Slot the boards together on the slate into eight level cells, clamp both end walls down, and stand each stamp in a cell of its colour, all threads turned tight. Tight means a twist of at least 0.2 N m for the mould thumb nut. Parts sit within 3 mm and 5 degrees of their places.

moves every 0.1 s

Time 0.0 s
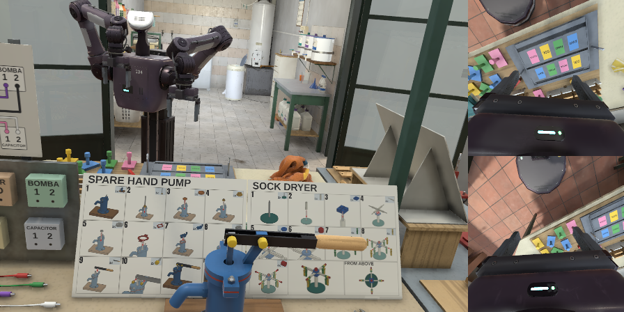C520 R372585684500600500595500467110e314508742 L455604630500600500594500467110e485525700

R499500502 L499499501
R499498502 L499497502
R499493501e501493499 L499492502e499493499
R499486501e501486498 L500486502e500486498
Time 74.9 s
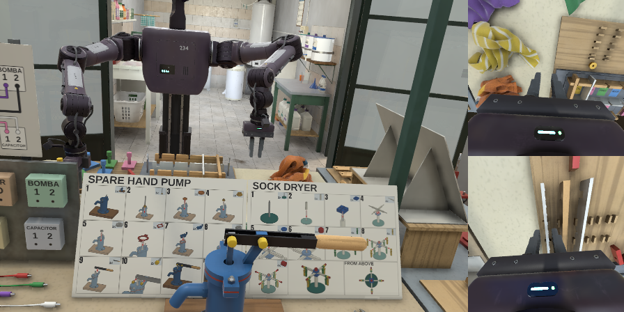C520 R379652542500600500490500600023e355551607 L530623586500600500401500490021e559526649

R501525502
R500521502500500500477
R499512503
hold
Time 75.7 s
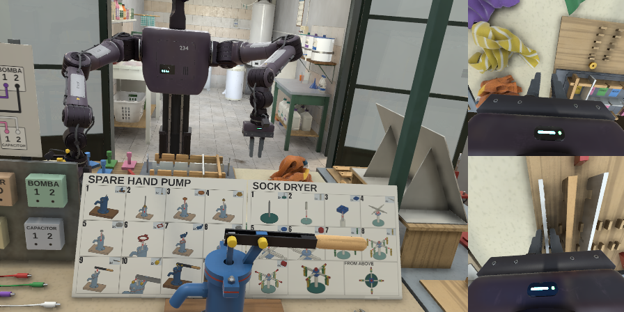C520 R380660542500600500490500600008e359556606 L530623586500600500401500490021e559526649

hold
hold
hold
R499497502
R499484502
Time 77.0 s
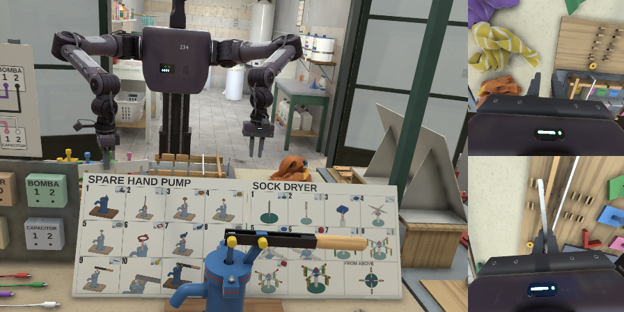C520 R402636561500600499452501588005e350539608 L530623586500600500401500490021e558525648

R545499543501475500500
R544498542501475500500
R545499542500475500500
R545499542500475499500
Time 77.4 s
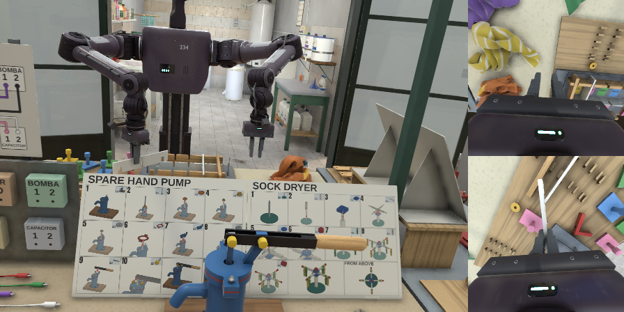C520 R423635578500600499423500563005e358539605 L530623586500600500401500490021e558525648

R545499542500475499500
R545499542501476500500e539497492
R545499542500476500500e544497494
R544499542500475500500
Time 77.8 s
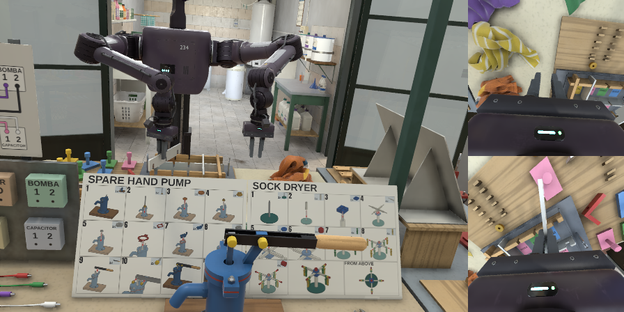C520 R444635596500600499405500530005e374538601 L530623586500600500401500490021e558526648

R544499542500475499500
R543500541500475499500
R540503538500476500500
R528511527500484500500
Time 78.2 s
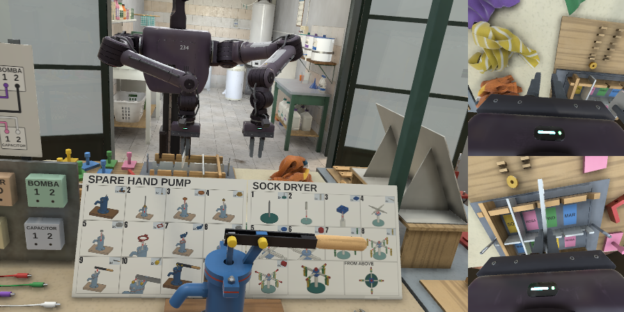C520 R463637612500600499400500494005e394539601 L530623586500600500401500490021e558526648

R514516515500493499500
R504511506
hold
R498500500
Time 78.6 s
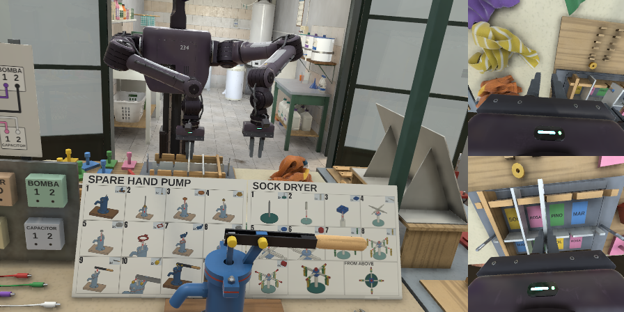C520 R466641614500600499400500490005e399542602 L530623585500600500401500490021e558525648

hold
R499500501
R499505503
R498510504
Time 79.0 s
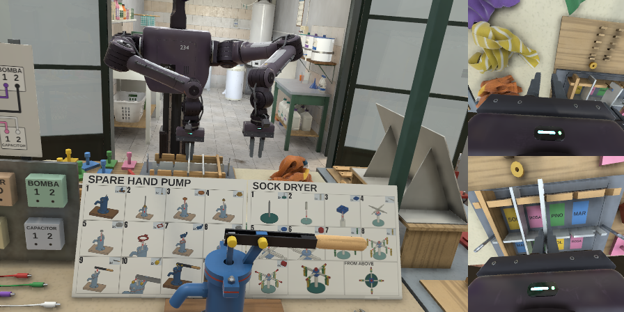C520 R466643615500600500400500491005e399543602 L530623586500600500401500490021e558526648

R497513502
R498514501
R499512501
R499510501500500500500
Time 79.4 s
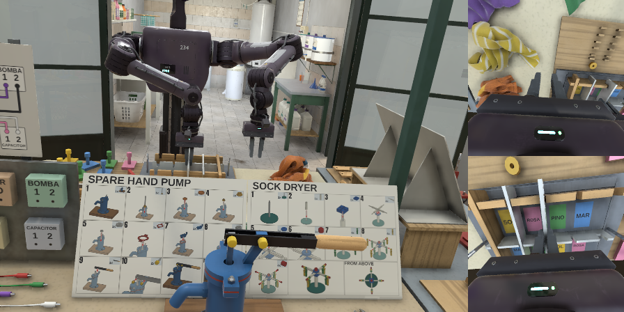C520 R465649615500600500400500491005e400547602 L530623586500600500401500490021e558526648

R499510501
R499511501
R499511501
R499510501
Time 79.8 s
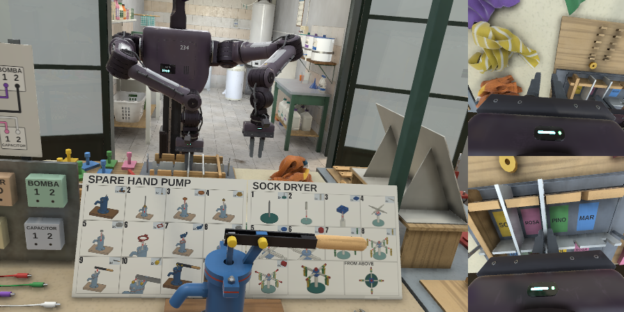C520 R465653615500600500400500491005e401550603 L530623586500600500401500490021e558526648

R499505501
hold
hold
R499502501500500500516
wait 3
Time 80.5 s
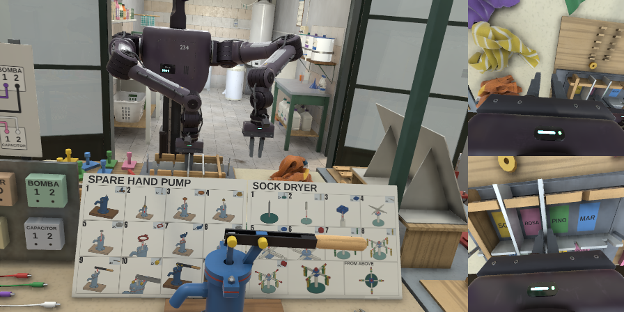C520 R465654615500600500400500491005e401550603 L530623586500600500401500490021e558526648

hold
hold
R498491500
R498478501
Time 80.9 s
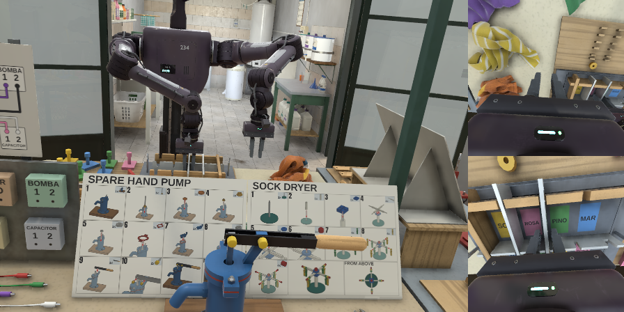C520 R465655615500600500400500491021e401550603 L530623586500600500401500490021e558526648

R492468497500503500500e491480496
R481464489500510500500e479477493
R467472480500517500500
R455489474501522500500
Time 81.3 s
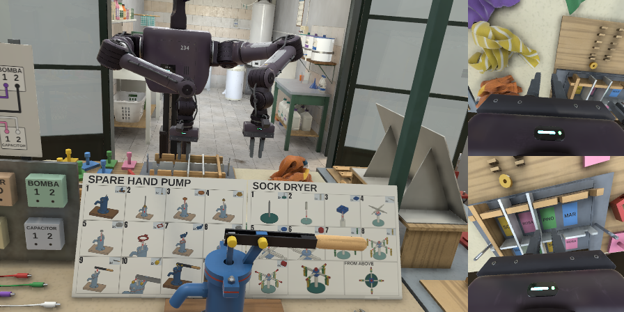C520 R460641611500600499400500501021e390541601 L531624586500600500401500490021e558526648

R450499470500525500500
R449503469500526500500
R449503470500526500500
R450503470500526501500e458499507
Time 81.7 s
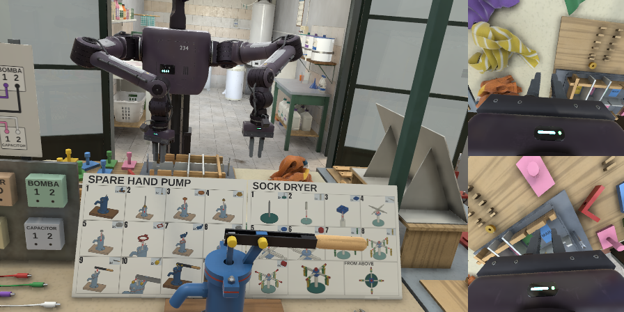C520 R435641597501600500410501543021e367542602 L530623586500600500401500490021e558526648

R450503470500526501500e461497510
R449503469500526500500
R448503469500526500500
R449503469500526500500
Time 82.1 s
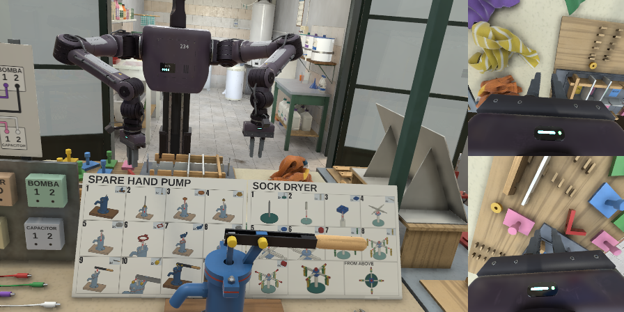C520 R412642584500600500434500575021e350541608 L530623586500600500401500490021e558525648

R450502469500526500500
R450503470500526500500
R450503470499526501500
R451504470499526501500
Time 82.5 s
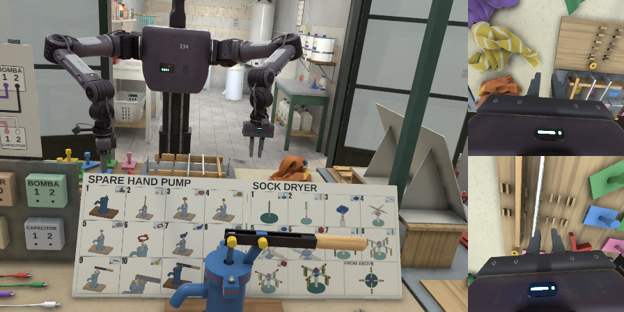C520 R392643572500600500464500593021e339543615 L530623586500600500401500490021e558525648

R460508476500522500500e496503502
R475514485500513500500
R488512493
R496506499
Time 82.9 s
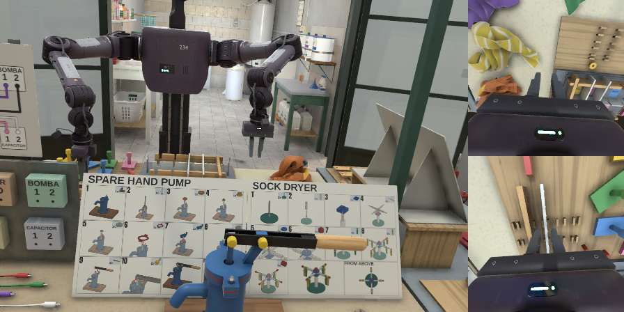C520 R377649563500600500490500600021e337545616 L530623586500600500401500490021e558525648

hold
hold
hold
hold
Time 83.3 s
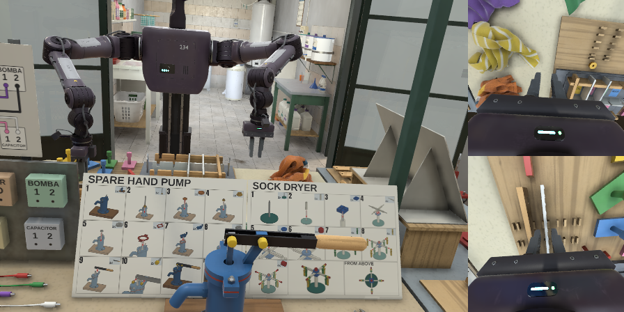C520 R377649563500600500490500599021e337545616 L530623586500600500401500490021e558525649

R500510501500501500500
R501522501
R500525502
R500521501499500500479
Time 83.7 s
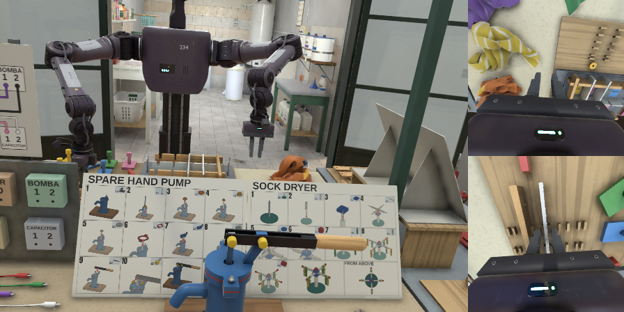C520 R377658563500600500491500600021e340549615 L530623586500600500401500490021e558525648

R500512501
hold
R499499501
hold
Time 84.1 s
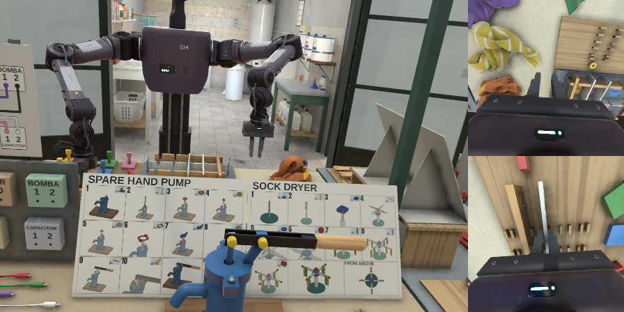C520 R377660563500600500491500600008e340550615 L530623586500600500401500490021e558525648

hold
R500497501
R500486501
R500472501
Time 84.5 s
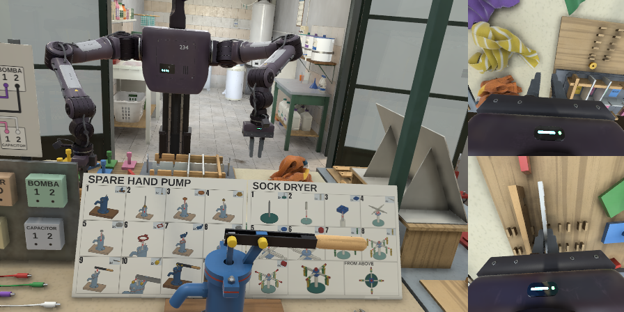C520 R377656563500600500491500600005e339549615 L530623585500600500401500490021e558525648

R500458502
R503450504500498500500e493476503
R517458514501489500500
R532472524501480500500
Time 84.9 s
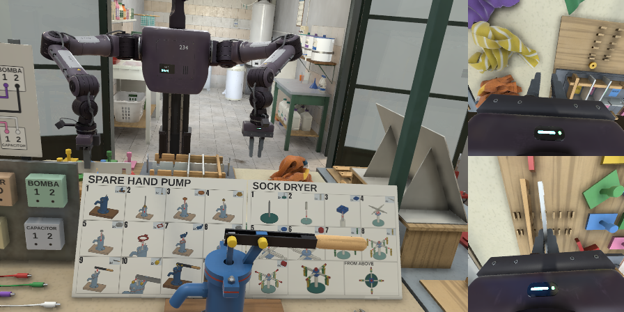C520 R382638567500600500479500598005e336540618 L530623586500600500401500490021e558526649

R542486531501474500500
R545495533500471500500
R545499534500471500500
R546500535500471500500e524499485
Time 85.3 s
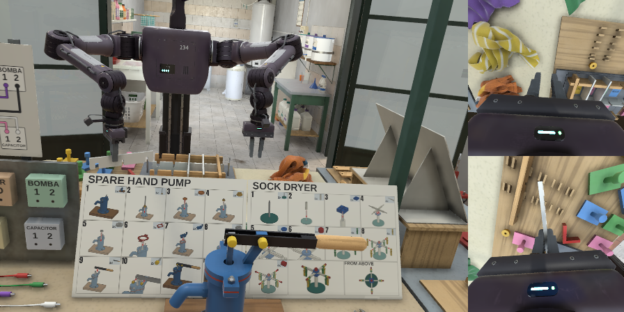C520 R400636579499600500445500583005e341539613 L530623586500600500401500490021e558526648

R546499535500471499500e530496484
R545499535501471499500
R545499535501471500500
R545500535500471500500
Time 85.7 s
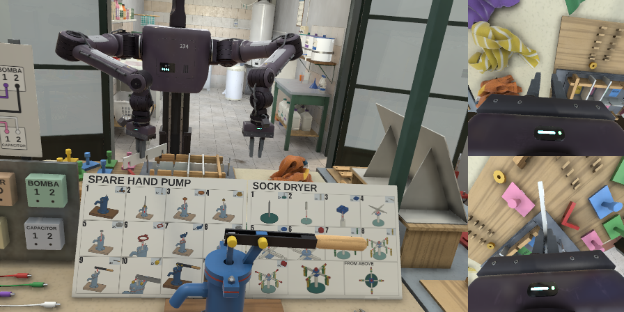C520 R421636593499600500414499551005e355538606 L530623586500600500401500490021e558525648

R545498534500471499500
R545499534500471499500
R543501534500470500500e549498493
R540504531500471500500
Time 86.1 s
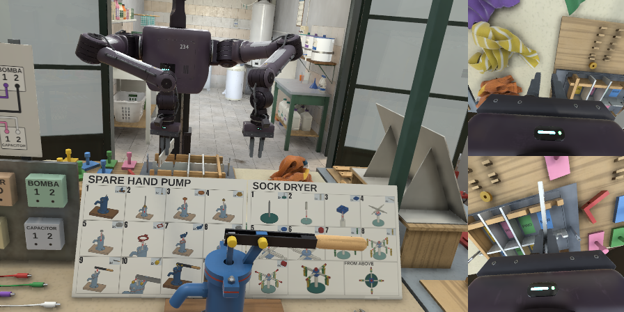C520 R444636609499600500400499501005e375538601 L530623586500600500401500490021e558525648

R527510521500482500500
R513515511500494499500
R503511504
hold
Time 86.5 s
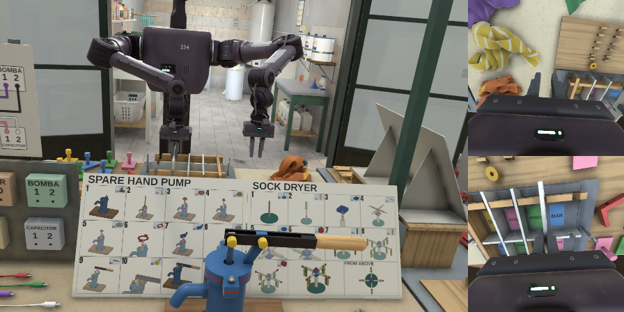C520 R450641612500600500400500491005e385541600 L530623586500600500401500490021e558525648

R498500501500500500500
hold
R499500502
R499504502
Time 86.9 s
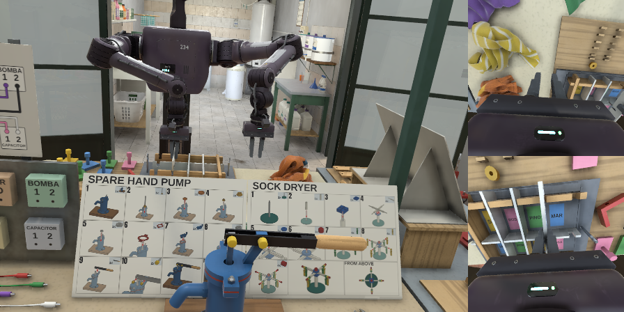C520 R450641613500600500400500490005e385541600 L530623586500600500401500490021e558525648

R498509502
R498513501
R498514501
R499512501
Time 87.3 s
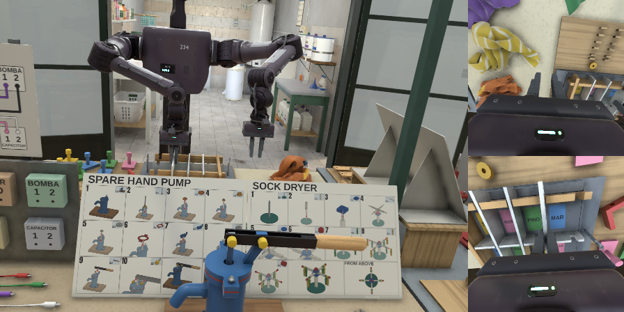C520 R450647613500600500400500491005e386544600 L530623586500600500401500490021e558525648

R499511501
R499510501
R499511501
R499511501
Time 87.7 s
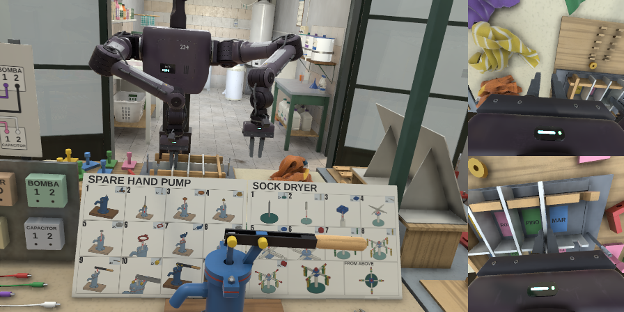C520 R450653613500600500400500491005e386548601 L530623586500600500401500490021e558525648

R499510501
R499505501
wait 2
R499502501500500500516
hold
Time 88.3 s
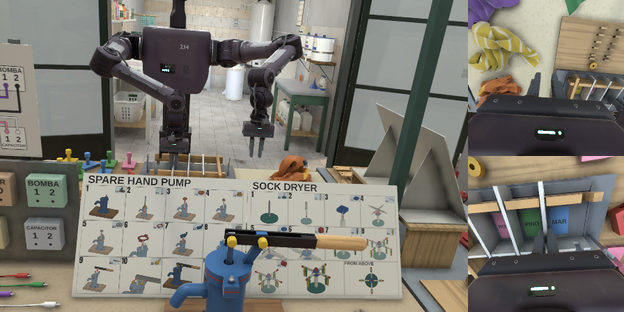C520 R450654613500600500400500490005e387549601 L530623586500600500401500490021e558525648

hold
hold
hold
hold
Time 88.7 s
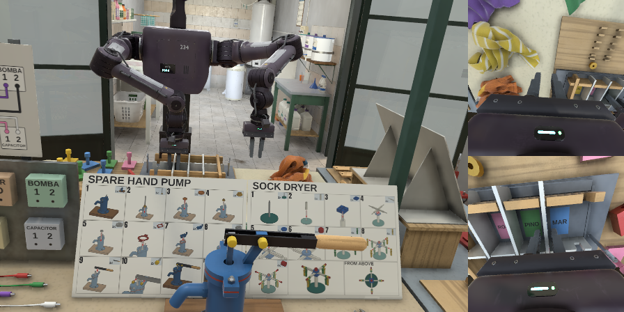C520 R450655613500600500400500490021e387549601 L530623586500600500401500490021e558525648

R498497501
R498484501
R497471499500501499508
R487465490500508499500
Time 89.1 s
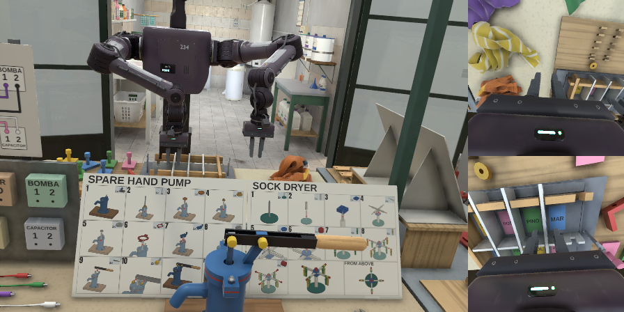C520 R450648612500600500400500491029e385546601 L530623586500600500401500490021e558525648

R475468479500516500500
R463482469501523500500e460487501
R456497463501527500500e456494505
R453503460500529500500
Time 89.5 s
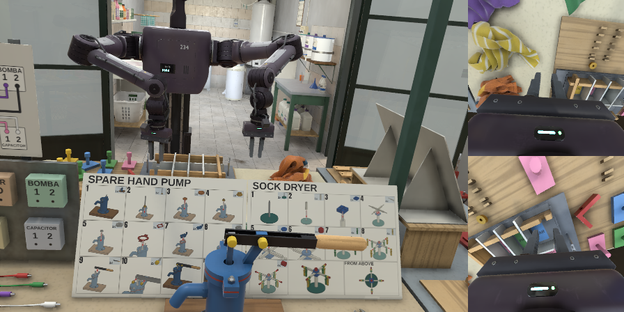C520 R432640598501600500404501529029e367540602 L530623586500600500401500490021e558525648

R453504460500530501500
R454504461500530501500
R455503461500529500500
R454503460500529500500
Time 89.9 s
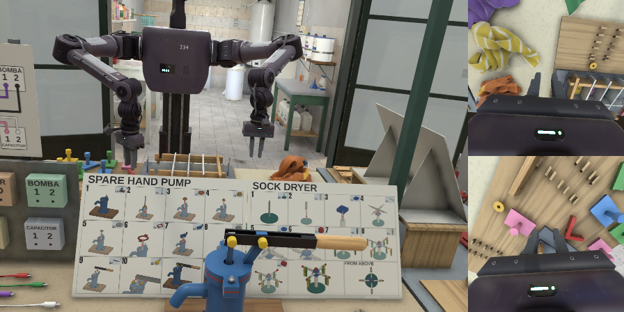C520 R411642581500600501427500568029e351541608 L530623586500600500401500490021e558525648

R453504460499529501500
R453504461499529501500e488501505
R454504461500529500500
R455503461500530500500
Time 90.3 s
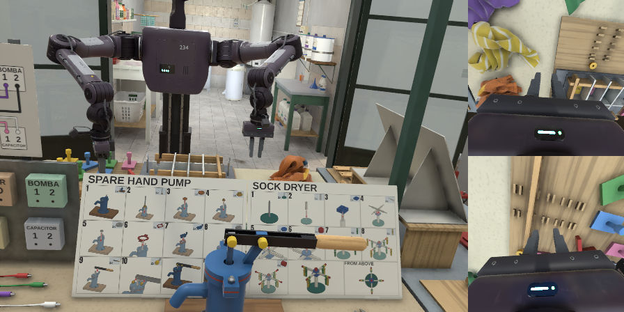C520 R393644565500600500459500591029e344542611 L530623586500600500401500490021e558526648

R458505464500528500500
R469510474499520500500
R482514485499511501500
R492509494
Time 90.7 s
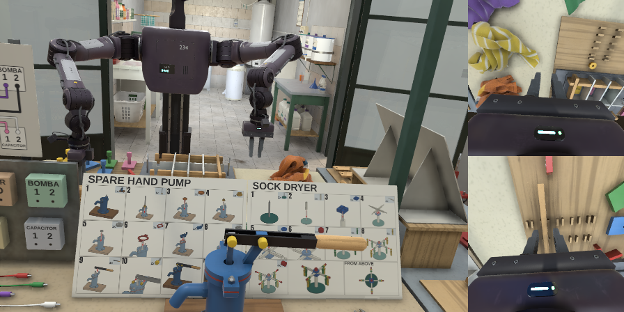C520 R378649553500600501490499600029e344546611 L530623586500600500401500490021e558526649

hold
hold
hold
hold
hold
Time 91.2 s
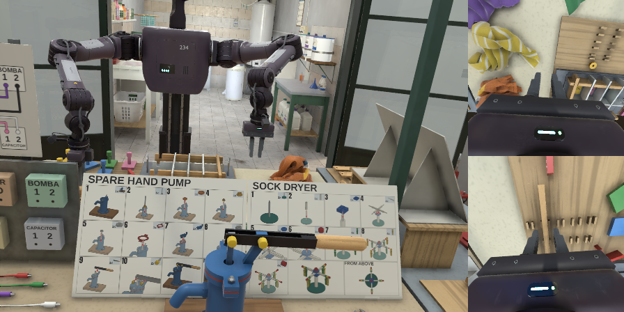C520 R378649553500600500490500599029e345546611 L530623586500600500401500490021e558526649

R500511501
R500522501
R500525501500501500500
R500521500500501499471
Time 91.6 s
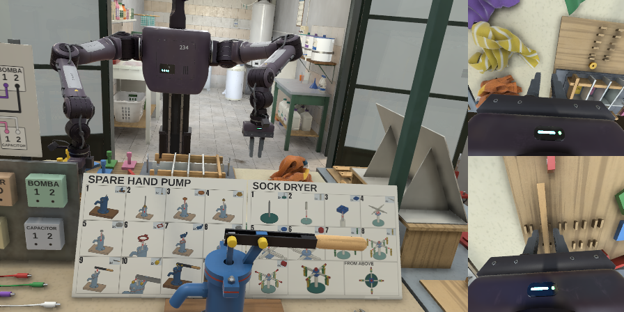C520 R378657553500600500490499600029e347551610 L530623586500600500401500490021e558526649

R500512501
R500503501
hold
hold
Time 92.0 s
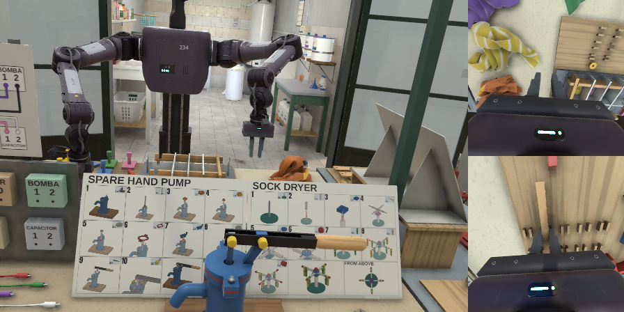C520 R378660553500600501491499600012e348553610 L530623586500600500401500490021e558526649

hold
R499497501
R499485501
R501472503499499500500e495484499
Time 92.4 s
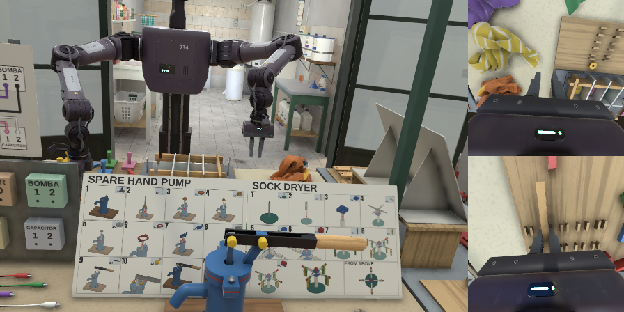C520 R378656553500600500490500600011e347551611 L530623585500600500401500490021e558526649

R508461511500493500500
R516457521500486500500
R527465531500478500500
R534476539501472500500
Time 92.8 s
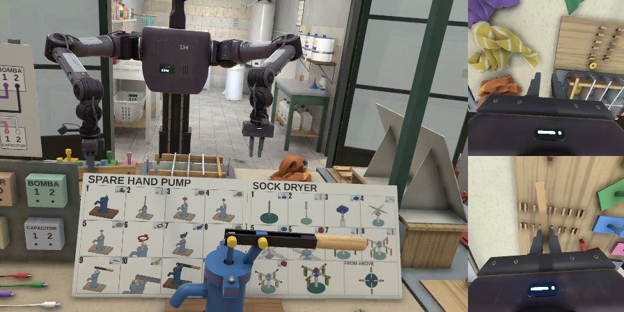C520 R387640563500600500465500594011e341542613 L530623586500600500401500490021e558525649

R537482543501469500500
R537482543500468500500
R537482542500469500500e511488494
R537482543501469500500e515487492
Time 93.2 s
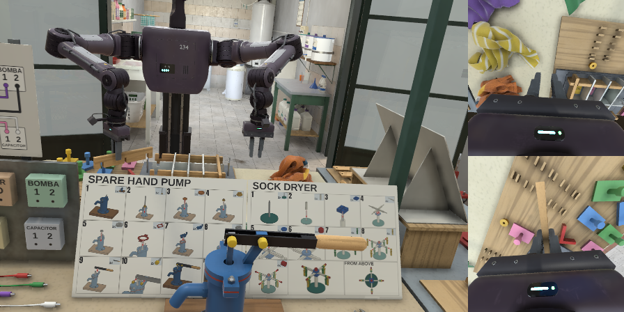C520 R405633580500600499425500567011e343537612 L530623586500600500401500490021e558525648

R537482543501469500500e522481490
R537482543501469500500e524478490
R537481542500469499500e529484490
R536484543501469500500e530488490
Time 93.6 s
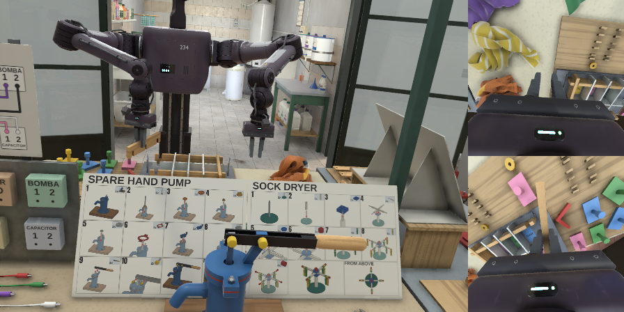C520 R422625599500600500403500524011e353529608 L530623586500600500401500490021e558525648

R535489541501469500500
R531500537500471500500
R520522524500482499500
R507542510
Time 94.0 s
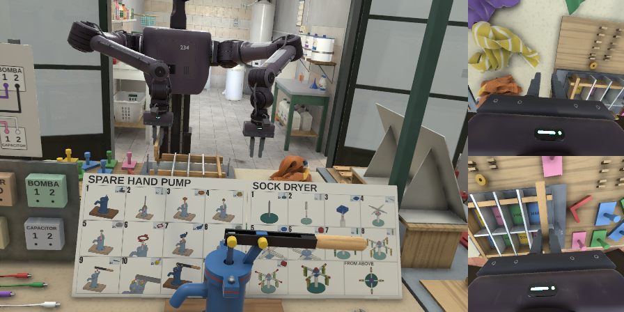C520 R434628611499600500400499490011e367529603 L531623586500600500401500490021e558526648

R500541502
R498529501
R498515501
hold
